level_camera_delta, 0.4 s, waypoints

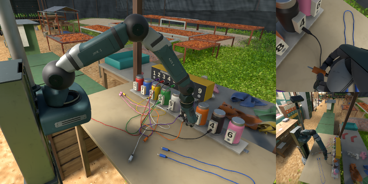R 258 566 750, -20 82 54, 51 55 -66, 0, tips 17 34 107, 19 56 108, 5 41 64. Base. Camera 1540, 0 46 89, 100 0 0

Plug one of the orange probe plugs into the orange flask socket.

R544554539506522494501t503522486i505479484m500500500 B500500500
